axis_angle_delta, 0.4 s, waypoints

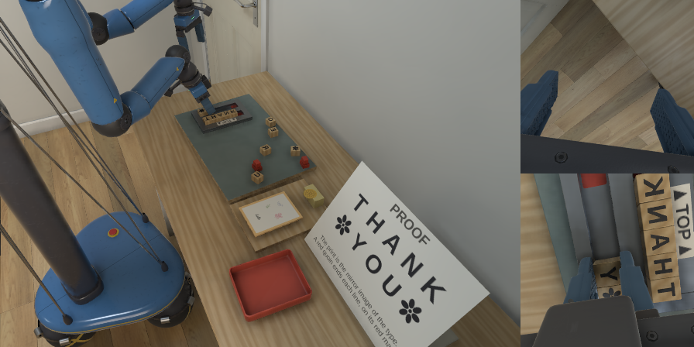R 497 -87 47, 35 -10 -93, -29 -96 0, 27. L 612 143 159, 9 -4 -100, -93 -35 -7, 94. Camera -132 -1030 817, 49 52 -70, 73 -68 0

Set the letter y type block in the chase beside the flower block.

right position: -0.2 0.0 0.0; rotation: 0.53 -0.57 -0.62 0.1; gripper: 3.7
left position: 0.0 0.0 0.0
